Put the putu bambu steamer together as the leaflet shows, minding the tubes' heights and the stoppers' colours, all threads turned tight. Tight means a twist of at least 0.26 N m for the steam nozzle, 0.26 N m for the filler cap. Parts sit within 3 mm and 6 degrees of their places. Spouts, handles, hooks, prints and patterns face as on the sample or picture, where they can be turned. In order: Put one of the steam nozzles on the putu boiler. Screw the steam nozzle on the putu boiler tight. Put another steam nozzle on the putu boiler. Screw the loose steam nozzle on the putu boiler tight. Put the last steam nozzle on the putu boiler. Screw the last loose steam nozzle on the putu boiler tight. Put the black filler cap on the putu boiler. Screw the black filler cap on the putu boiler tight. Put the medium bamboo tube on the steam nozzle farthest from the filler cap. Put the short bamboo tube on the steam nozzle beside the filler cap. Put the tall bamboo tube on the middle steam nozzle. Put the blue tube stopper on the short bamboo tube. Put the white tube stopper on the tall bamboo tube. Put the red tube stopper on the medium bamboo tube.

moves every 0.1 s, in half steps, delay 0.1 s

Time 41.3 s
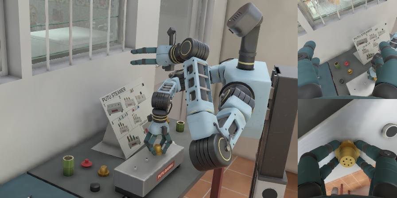C520 R516681592500600500588500547027t519479630i519522631m481523631r481477631e542625664 L502576557444533576582520553112t519566631i519434631m481434631r481566631e545616468

hold
hold
R504498499500530500500
R504498499500562500500
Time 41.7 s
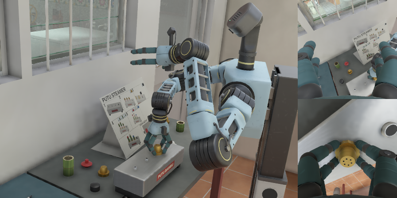C520 R516681592501600500590499543027t519479630i519522631m481523631r481477631e542625664 L502576557444533576582520553112t519566631i519434631m481434631r481566631e545616468

R504498499500594500500
R504498499500610500500
R504498499500618500500
R504498499500616500500
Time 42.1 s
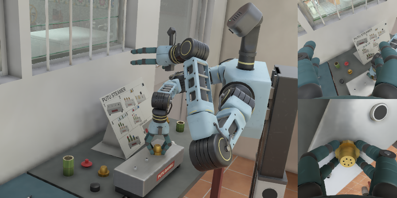C520 R516681592501600500599499489027t519479630i519522631m481523631r481477631e543628664 L502576557444533576582520553112t519566631i519434631m481434631r481566631e545616468

R503498499500584500500
R503498499500548500500
hold
hold
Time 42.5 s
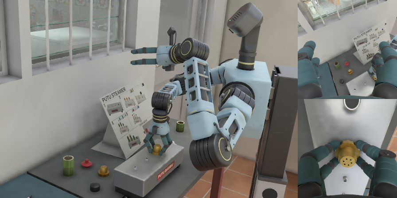C520 R517681592501600500589499454027t519479630i519522631m481523631r481477631e543630664 L502576557444533575582520553112t519566631i519434631m481434631r481566631e545616468

hold
hold
R503498499500530500500e504514495
R503498499500564500500
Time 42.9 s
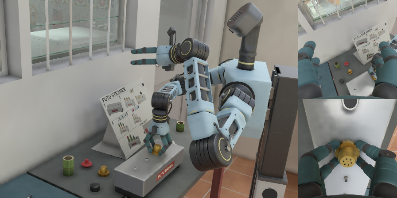C520 R517681592501600500588499453027t519479630i519522631m481523631r481477631e543630664 L502576557444533576582520553112t519566631i519434631m481434631r481566631e545616468

R503498499500596500500
R503498499500612500500
R503498499502620501500
R503498499500618500500
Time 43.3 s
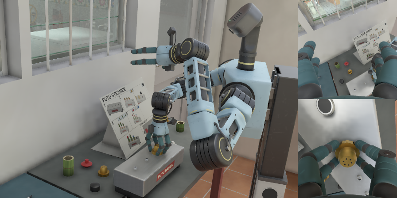C520 R517681592501600499555499416027t519478630i519521631m481523631r481478630e545633663 L502576557444533575582520553112t519566631i519434631m481434631r481566631e546616468

R502498501500588500500t499513496i501482492m501478491r501521492
R502498501500554500500i501483493m501479492r501520493
hold
hold
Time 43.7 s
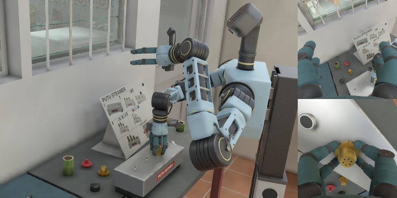C520 R517681592500600500521500402026t518477630i519519630m481522630r481479630e546636662 L502576557443533575582520553112t519566631i519434631m481434631r481566631e546616468

hold
hold
Rt500507498i501491497m501489497r501510497 L490522499502494486500t500488500i500512500m500512500r500488500
Rt500499500i500499500m500501500r500499500 L474550496506488470500
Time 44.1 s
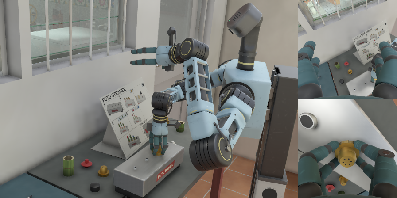C520 R517681592500600500522500403026t518477630i519519630m481522630r481479630e546636662 L501576557444534575582519553111t519563631i519436631m481436631r481564631e546616468

R502496501t500498500i500502500m500502500r500498500 L451586490511478447500t500489500i500511500m500511500r500489500
R502492501t500497500i500505500m500504500r500496500 L435612487515470429500t500489499i500511499m500511499r500489499
R501468503499526502500t500494500i500511500m500506500r500492500 L425626486517460415500t500489500i500511500m500511500r500489500
R501438503499528504500t501493500i500514500r500490500 L424630488517452411500t500489500i500511500m500511500r500489500
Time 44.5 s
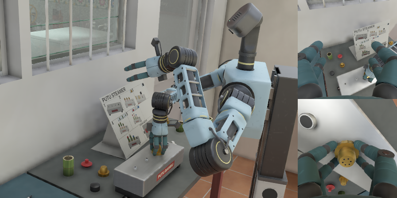C520 R517680592500600500521500402031t518473630i519520630m481526630r481478630e546636662 L491592555447547571575486565080t519547631i519451631m481451631r481549631e547620468

R501392511499534516500t501496501i500516501r500488501 L434616489514452418500t500497500i500505500m500505500r500495500
R499368523497536528500i500509500m500503500r500493500e482446523 L446600491510454430500t500486499i500521499m500521499r500479499
R481378557497538541500i500502500r500498500e492436556 L453584491509456442500t500497500i500504500m500504500r500496500
R462404591495538547500t500501500i500498500m500501501r500501500e514446587 L453578489505456445500t500488499i500517498m500517498r500483498
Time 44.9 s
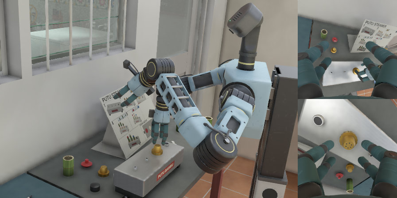C520 R515662595487599499503499400049t519468631i519534631m481530630r481467631e544629666 L481610553455563563544455578054t519536631i519465631m481465631r481535631e547612466

R445446621492538550500 L450584492504450442500t500503500i500495500m500495500r500505500
R438480637489536551500e574502619 L450594498504444438500r500505500
R435504645488534551500 L451602509502438437500
R438512644486530548500 L456604517502434437500
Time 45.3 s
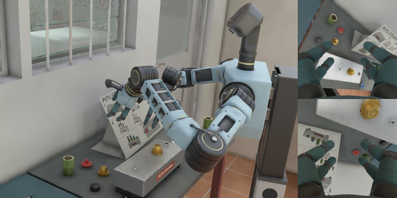C520 R506656612463593499486493401046t519469631i519532631m481531631r481469631e549626679 L474623552460574554509445583058t519538631i519463631m481463631r481537631e542616470

R447512624489524541500 L464602526500432441500
R460510596492518531500 L472600535497432444500
R476506560 L477596543495432450500
L483592551494432454500
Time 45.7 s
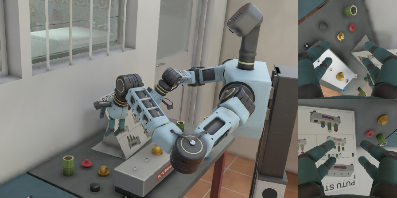C520 R497657631444583500475483405046t519469631i519531631m481531631r481469631e565628695 L468640555470586541461449577062t519539631i519461631m481461631r481539631e532624479

L486592554492430455500
L491594560491428457500
L491598565488426460500
L490602568485422461500
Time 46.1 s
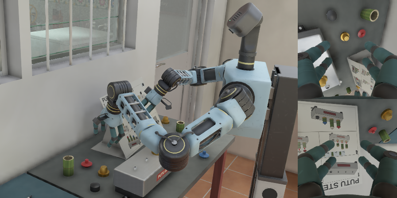C520 R496658634443582500475482405046t519469631i519531631m481531631r481469631e568628697 L465658565481595526420470552062t519539631i519461631m481461631r481539631e522631496

L489610572482418465500
L490616575482416467500
L490616575480420472500
L491610571480426477500
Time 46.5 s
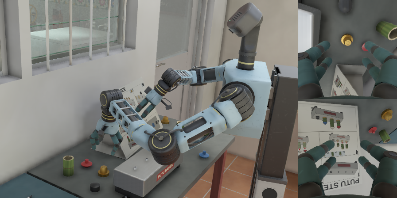C520 R496658634443582500475482405046t519469631i519531631m481531631r481469631e568628697 L463677576493599510401492512062t519539631i519461631m481461631r481539631e517636514

L493590559482442484500
L496566543487458489500
L498538525493476496500
hold
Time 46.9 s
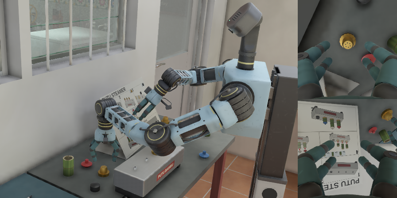C520 R496658634443582500475482405046t519469631i519531631m481531631r481469631e568628697 L462688584500600501401500486062t519539631i519461631m481461631r481539631e515637527

hold
hold
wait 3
R501500498
R501500496 L503498497
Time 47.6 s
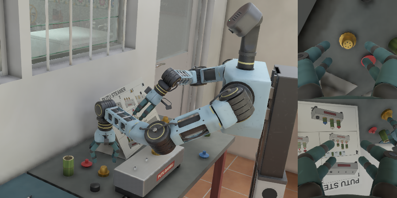C520 R497658634443582500475482405046t519469631i519531631m481531631r481469631e568628697 L462690585500600500401500483062t519539631i519461631m481461631r481539631e516637530

hold
hold
hold
L503518499t500495500i500505500m500505500r500495500
L501542498
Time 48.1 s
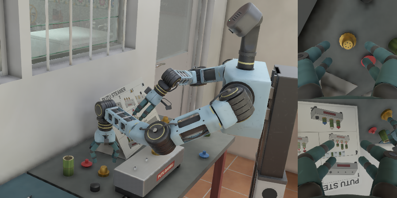C520 R496658633443582500475482405046t519469631i519531631m481531631r481469631e568628697 L462690585500600500401500483062t519539631i519461631m481461631r481539631e516637530

L501564498t500495500r500495500
L501572498t500495500i500505500m500505500r500495500
L501564498t500495500i500505500m500505500r500495500
L503552499499500502500t500495500i500505500m500505500r500495500
